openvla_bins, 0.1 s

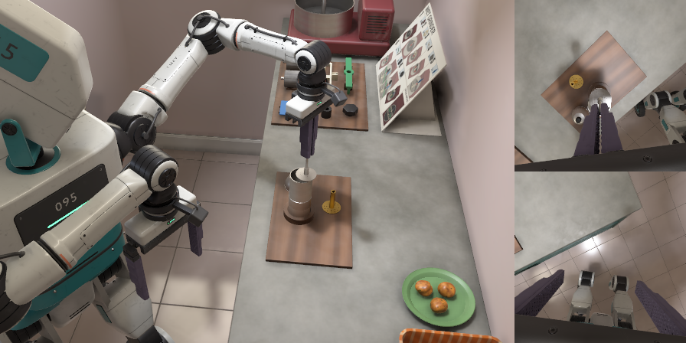R -167 188 1081, 0 75 66, -65 50 -57, 128. L 123 -50 1381, 1 76 65, -65 50 -57, 5. Base. Camera 1122, 0 -75 -66

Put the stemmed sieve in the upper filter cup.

128 128 128 128 128 128 255 126 127 131 128 128 128 0 128 128 128
